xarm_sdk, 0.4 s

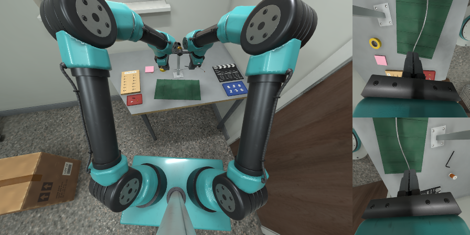R 697 -66 209, 16 21 -97, 95 23 20, 1. L 682 100 209, 18 -15 -97, -98 6 -19, 1. Camera 35 3 723, 48 2 -88, 5 -100 0
right.set_servo_cartesian([696.5, -66.0, 208.6, 168.1, -9.3, 105.5])
right.set_gripper_position(7)
left.set_servo_cartesian([682.3, 100.3, 208.6, -168.7, -8.1, -94.8])
left.set_gripper_position(8)

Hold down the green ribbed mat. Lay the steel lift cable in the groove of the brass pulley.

right.set_servo_cartesian([755.3, -71.6, 266.1, 156.8, -9.0, 103.7])
right.set_gripper_position(19)
left.set_servo_cartesian([728.4, 96.5, 266.4, -157.1, -8.4, -84.3])
left.set_gripper_position(19)
